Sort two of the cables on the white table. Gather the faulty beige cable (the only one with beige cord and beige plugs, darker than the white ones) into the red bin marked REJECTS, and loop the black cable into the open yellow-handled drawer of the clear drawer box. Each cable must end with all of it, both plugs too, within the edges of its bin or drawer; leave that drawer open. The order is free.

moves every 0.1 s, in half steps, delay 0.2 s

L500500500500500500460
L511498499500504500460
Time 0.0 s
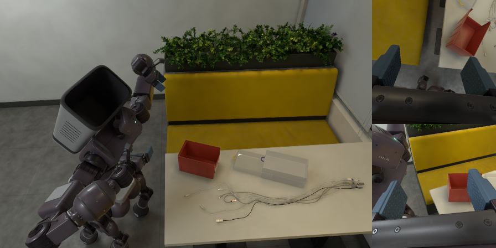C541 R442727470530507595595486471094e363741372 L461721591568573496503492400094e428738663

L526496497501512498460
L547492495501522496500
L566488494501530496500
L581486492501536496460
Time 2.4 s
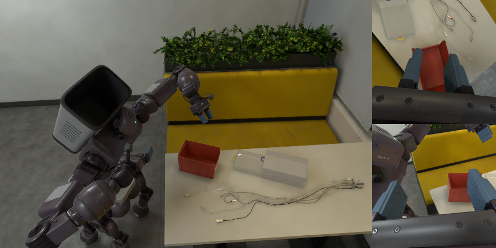C541 R442727470530507595595486471094e363741372 L523744527550574455434499425036e491731631

L509556396503492503500
L509556396503492503500
L507554396503492503500
L506554398501490502500e545512388
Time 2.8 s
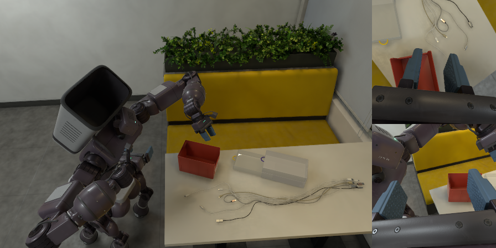C541 R442727470530507595595486471094e363741372 L525755506551576460439500421036e505732610

L509556396501490502500e536512388
L509554396503492503500
L506554398503492505500
L506556398503490505500
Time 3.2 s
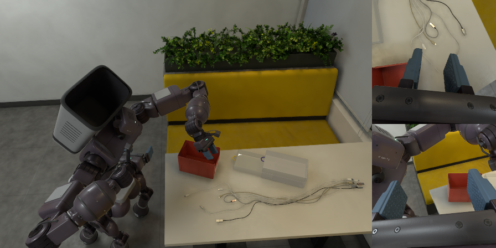C541 R442727470530507595595486471094e363741372 L527766484552578465444500417036e513735586

L508560400501488502500e507526388
L507564402501482502500e500526385
L504566406501476502500
L503570411501470504500
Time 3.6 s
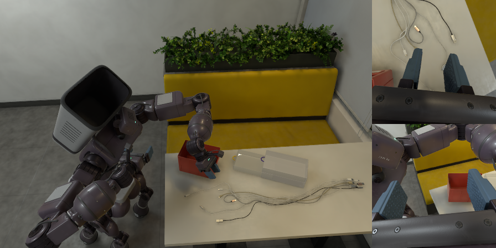C541 R442727470530507595595486471094e363741372 L528777466552580470450500413036e515739569

L503570418501466504500
L502558434501470502500
L499542452501478502500
L501524473500486500500
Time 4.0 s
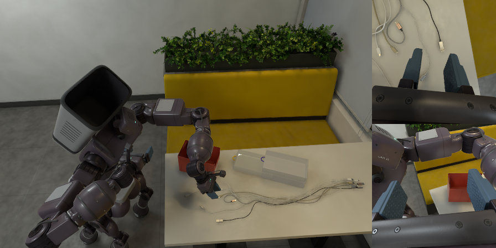C541 R442727470530507595595486471094e363741372 L529791449555582482469500405036e512747545

hold
L501502498500498500500
hold
L500500500500500500494
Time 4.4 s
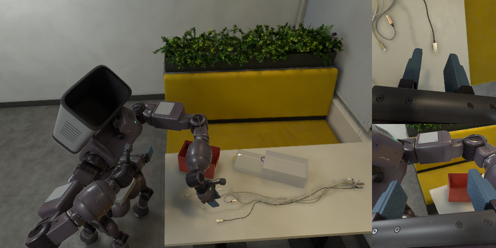C541 R442727470530507595595485471094e363741372 L529795444556582487478500403036e509751535

L505512497500498500500
L512530495500494500500
L520554489500490500500
L527574485500486500500
L530584484500484500500
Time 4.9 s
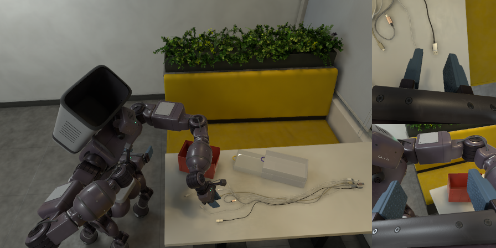C541 R442727470530507595595486471094e363741372 L530799443556582489480500402030e508754533

L530586484500484500500e481546463
L525572486498486499500e482538468
L519558491498490499500
L512542495
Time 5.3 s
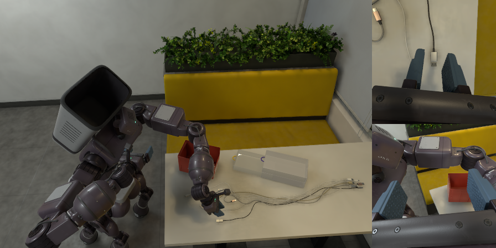C541 R442727470530507595595486471094e363741372 L536816440557582495491500400030e505764526

L507538498500498500500
L502534499
L502532501
L502522501
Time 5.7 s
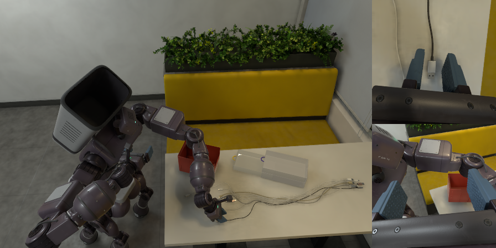C541 R442727470530507595595485471094e363741372 L538825439557582497495500400030e503769524

hold
hold
hold
L501508498
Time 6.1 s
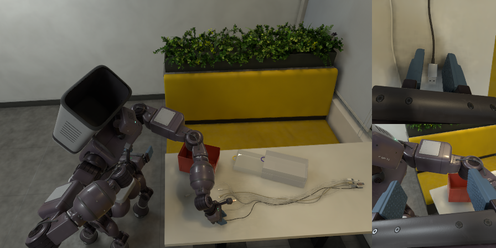C541 R442727470530507595595485471094e363741372 L539828439557582497495500400030e502770523

L501512498
hold
hold
L500508500500500500469
L500504500
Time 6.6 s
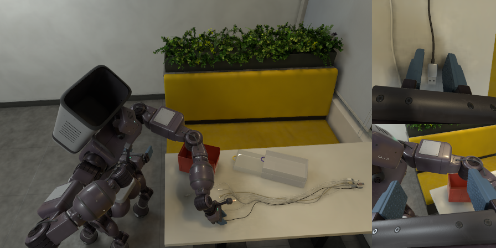C541 R442727471530507595595486471094e363741372 L539828439558582497495500400031e502770523

hold
hold
hold
hold
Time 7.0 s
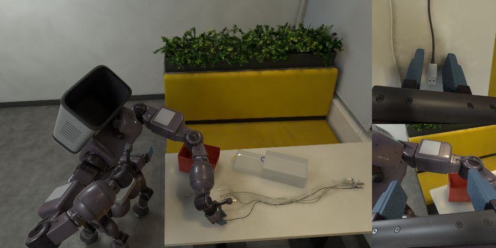C541 R442727470530507595595486471094e363741372 L539828439558582497495500400031e502770523

hold
hold
L486494504
L473482509499502502500
L463466519499510502500
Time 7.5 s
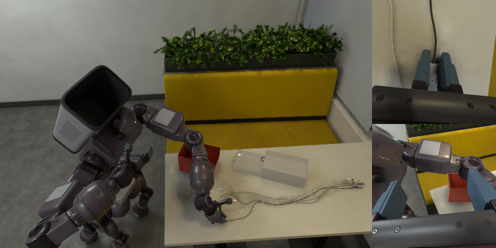C541 R442727470530507595595486471094e363741372 L538828439557582497495500400015e503770524

L465456527501520502500
L469448535501530502500
L477438537500534500500
L480414532494534492500e528442568
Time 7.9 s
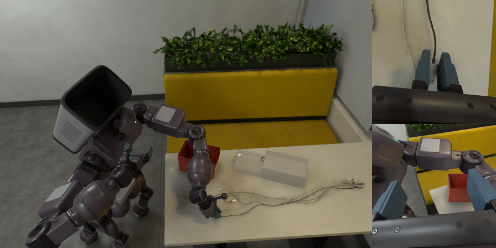C541 R442727471530507595595485471094e363741372 L531821443556582492485500401015e506766529

L481396524490532483500e520432560
L481384515490530478500
L482386513490528476500
L484384512488524476500
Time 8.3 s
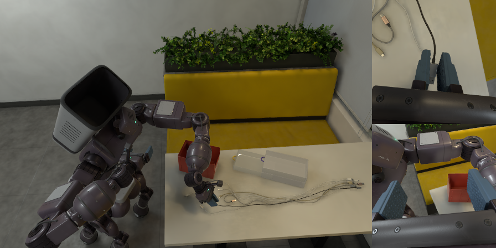C541 R442727470530507595595485471094e363741372 L527800449560575473460498408015e513751545

L487382511488522478500e502440542
L487380509488520478500e497438539
L490382507489516480500e496444536
L490382505488512482500e493446531
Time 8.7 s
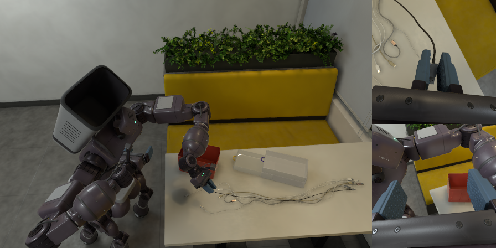C541 R442727470530507595595485471094e363741372 L524776451565562457446499416015e513739555

L494382505488510482500e490448526
L498380501490508485500e488448521
L499380502490504485500e487450517
L499382502489502487500e486454513
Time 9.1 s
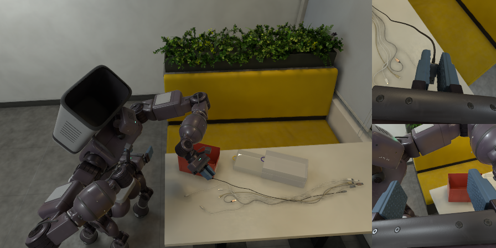C541 R442727470530507595595486471094e363741372 L522755452568551448440500420015e512731559

L502384501489502487500e485456510
L502378501489502487500e483456508
L500378500489502487500e482456505
L500382500489502487500
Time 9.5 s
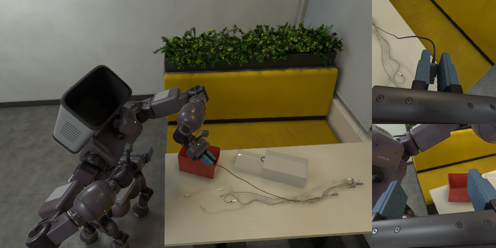C541 R442727470530507595595486471094e363741372 L522730452572541443438500421015e509722562

L502382501489502487500e489478495
L499378502489502487500e490482491
L500380500489500487500e490484485
L500380500487500486500e489484480
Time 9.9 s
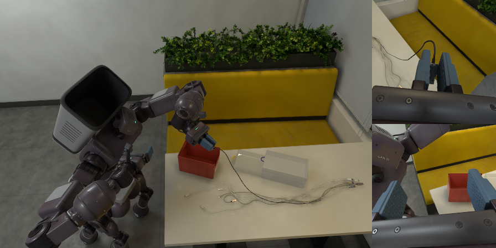C541 R442727470530507595595486471094e363741372 L522702453574529439437500423015e505713562

L500382500489502487500e487482480
L501380502489502487500e487484473
L499378502487502486500e482478474
L500380500487502486500
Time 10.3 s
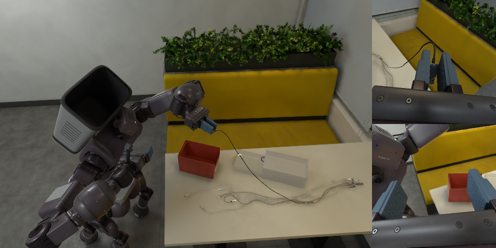C541 R442727470530507595595486471094e363741372 L522681453576519437436500423015e504711559

L502380501489502487500e473468469
L499378502487500486500e473474463
L504382499486498484500
L518394497484494477500
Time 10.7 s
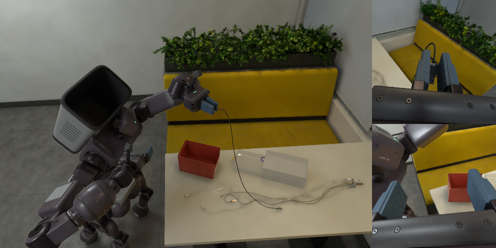C541 R442727471530507595595486471094e363742372 L522653453576505435435500424015e498704551

L525406499481490472500
L534436497479486471500
L539460495479484473500
L539476495481484474500
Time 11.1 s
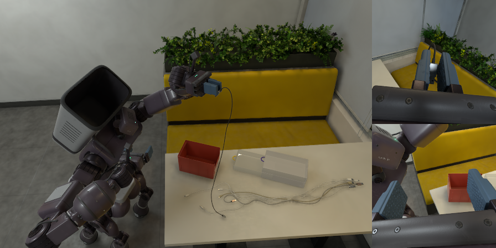C541 R442727471530507595595485471094e363741372 L526635453579487439439501421015e493699546

L535480495482486474500
L526486497487490480500
L520492497491492487500
hold
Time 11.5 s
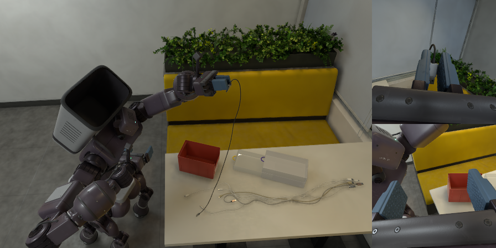C541 R442727470530507595595486471094e363742372 L534630452580464452449501414015e492701541

hold
hold
hold
hold
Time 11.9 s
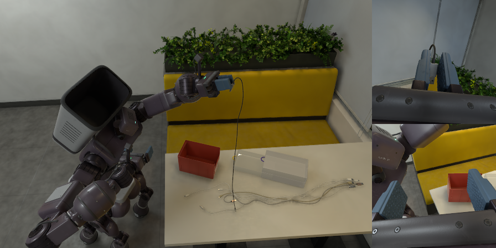C541 R442727470530507595595485471094e363742372 L535629452580461454450500413015e492701541

hold
hold
hold
hold
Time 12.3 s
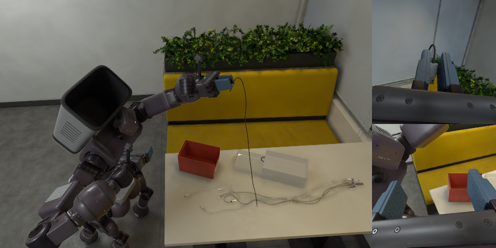C541 R442727470530507595595486471094e363742372 L535629452580462454450500413015e492701541

hold
hold
hold
L507484519498496499500
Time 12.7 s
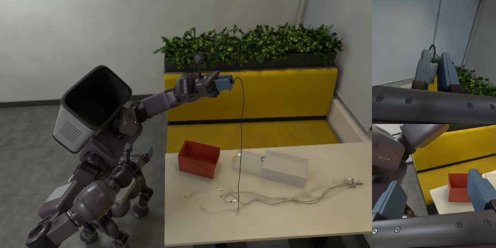C541 R442727470530507595595486471094e363742372 L535629452580462454450500413015e492701541

L516468540499494498500
L525452565499492498500
L529450581500492500500
L532452590500492500500
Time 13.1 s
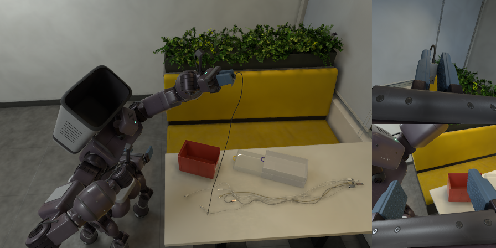C541 R442727470530507595595485471094e363742372 L538624459581460457453500412015e492699543

L532460592500492500500
L534476593499492498500e513494562
L534490591499492498500
L534500591500492500500
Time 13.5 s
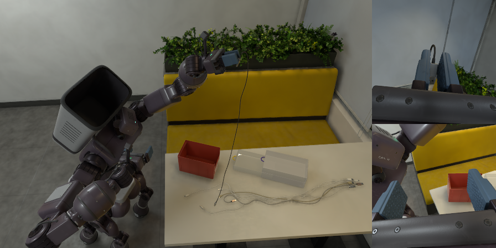C541 R442727470530507595595486471094e363742372 L543616475583460461458500409015e493697551

L534502591500492500500
L532500590500492500500
L532498592498492499500
L532498592498492499500
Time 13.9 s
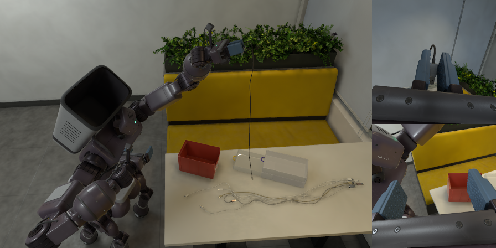C541 R442727470530507595595486471094e363741372 L551616496585459467464500407015e497699567

L534502591501492498500e507512562
L535502589501492498500e503512561
L532498592501492498500e500510558
L530498590500492500500e500512552
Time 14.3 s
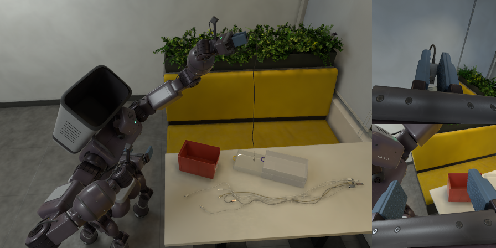C541 R442727470530507595595486471094e363741372 L557616515586458472469500405015e499702580

L531500588500492500500e498512549
L525500572498492499500e497508539
L520500554498492499500
L511498526
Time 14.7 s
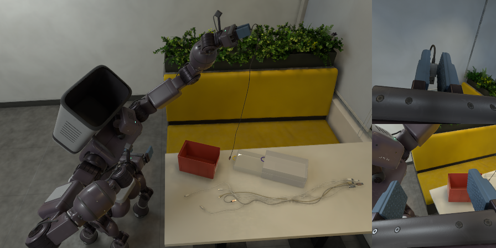C541 R442727470530507595595486471094e363741372 L563616531588458476473500404015e499704588

hold
hold
hold
hold
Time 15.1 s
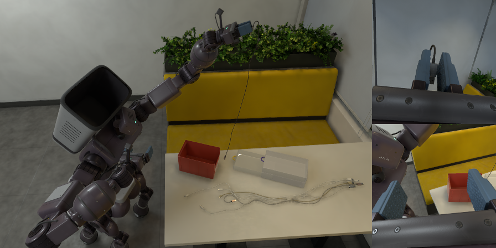C541 R442727470530507595595486471094e363741372 L565616536588458479476499403015e498704591

R500500500 L500500500
hold
hold
hold
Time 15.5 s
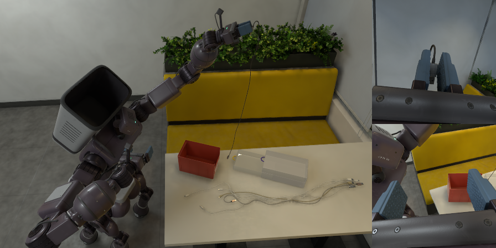C541 R442727470530507595595486471094e363741372 L565616536588458479476499403015e498704591

hold
hold
hold
hold
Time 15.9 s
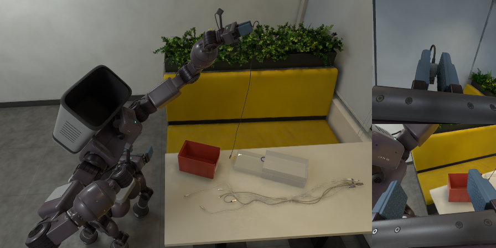C541 R442727470530507595595486471094e363741372 L565616536588458479476499403015e498704591

hold
hold
hold
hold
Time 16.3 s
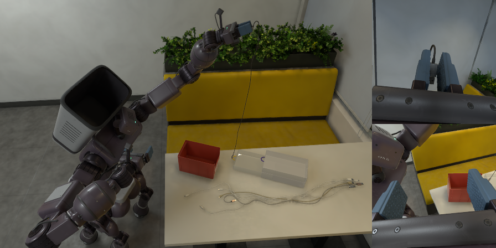C541 R442727470530507595595486471094e363741372 L565616536588458479476499403015e498704591

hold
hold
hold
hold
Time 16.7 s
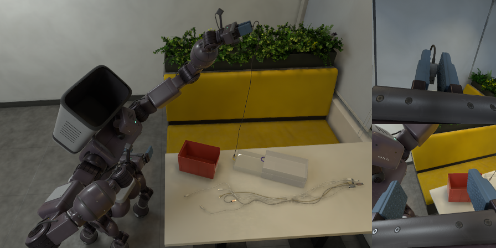C541 R442727470530507595595486471094e363741372 L565616536588458479476499403015e498704591

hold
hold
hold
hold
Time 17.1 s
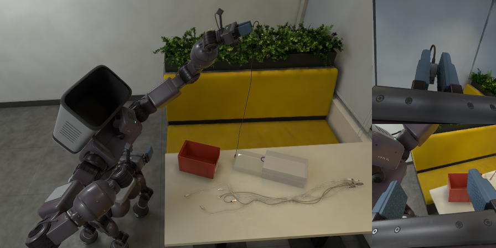C541 R442727470530507595595486471094e363741372 L565616536588458479476499403015e498704591

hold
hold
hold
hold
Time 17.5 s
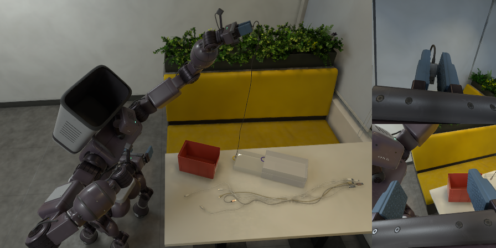C541 R442727470530507595595486471094e363741372 L565616536588458479476499403015e498704591

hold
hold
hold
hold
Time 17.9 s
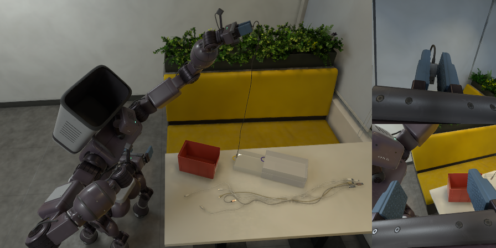C541 R442727470530507595595486471094e363741372 L565616536588458479476499403015e498704591

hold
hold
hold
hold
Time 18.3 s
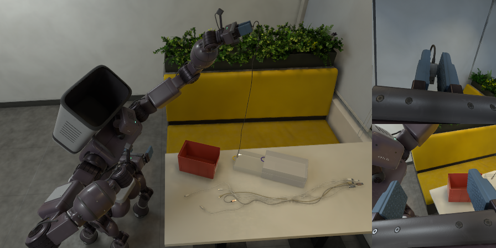C541 R442727470530507595595486471094e363741372 L565616536588458479476499403015e498704591

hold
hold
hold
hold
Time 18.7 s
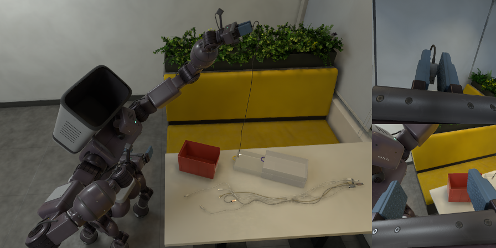C541 R442727470530507595595486471094e363741372 L565616536588458479476499403015e498704591

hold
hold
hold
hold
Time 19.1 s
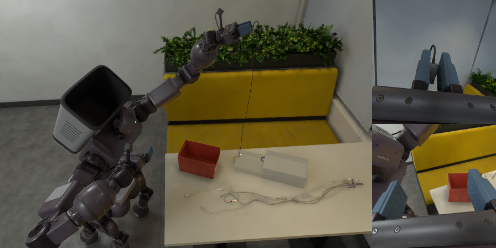C541 R442727470530507595595486471094e363741372 L565616536588458479476499403015e498704591

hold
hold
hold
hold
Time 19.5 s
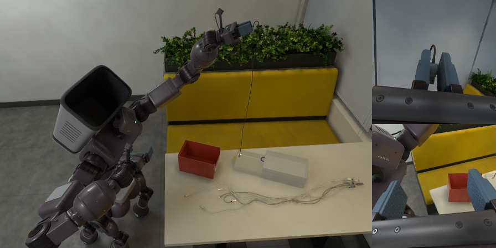C541 R442727470530507595595486471094e363741372 L565616536588458479476499403015e498704591

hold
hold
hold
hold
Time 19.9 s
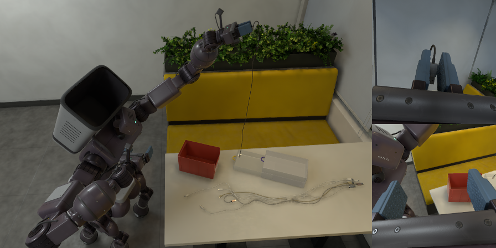C541 R442727470530507595595486471094e363741372 L565616536588458479476499403015e498704591

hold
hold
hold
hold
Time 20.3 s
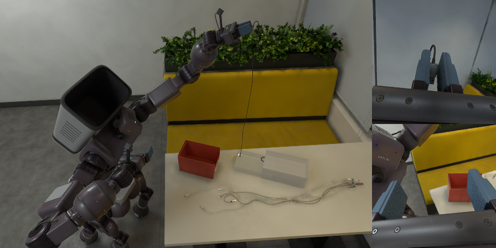C541 R442727470530507595595486471094e363741372 L565616536588458479476499403015e498704591

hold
L508518509
L514536517
L517550520
L512548508
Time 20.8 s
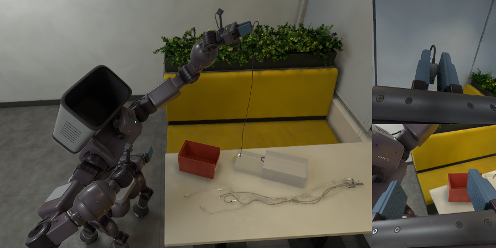C541 R442727470530507595595485471094e363741372 L565617537588458479476499403015e499705592

L517544478
L528538452
L544540425
L551542415e520508437
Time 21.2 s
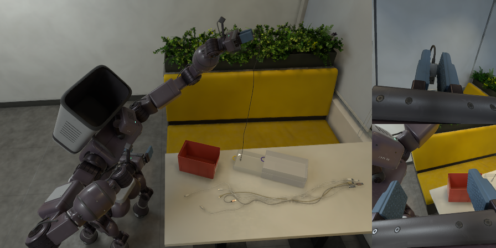C541 R442727471530507595595485471094e363741372 L569627536588458478476499403015e502712595

L551542409501500502500e516504430
L549540408502500507500
L548542406504500514500
L544550404505500518500
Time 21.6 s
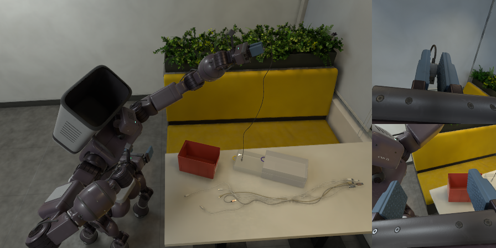C541 R442727471530507595595486471094e363741372 L579635519589459478476500403015e505713581

L525560407507500525500
L503568416508500531500
L490572435508500536500
L481574457508500538500
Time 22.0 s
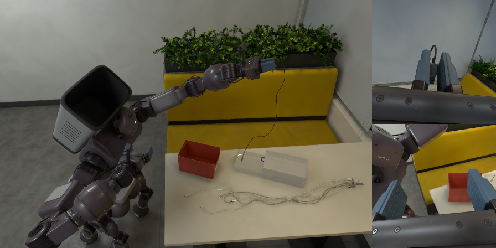C541 R442727470530507595595486471094e363741372 L586646500594473477476500403015e506713566

L462574493510500538500e503502526
L442570527510500536500e506504560
L429558559510500532500
L428554571508500529500
